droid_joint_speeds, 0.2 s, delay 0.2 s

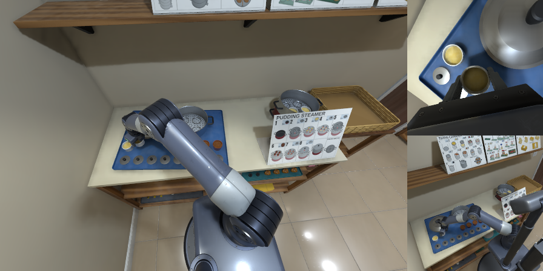R joints -44 71 51 4 41 -9, 534 475 861, 18 23 -96, 78 -63 0, 58. Torso joints 577. Base. Head -6 54. Camera 14 148 1592, 58 -6 -81, -10 -99 0

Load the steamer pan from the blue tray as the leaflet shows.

[0.30, -0.31, 0.53, -0.08, -0.23, 0.25, 0.57, 0.000, 0.000, 0.000, 0.00, 0.00, 0.00]
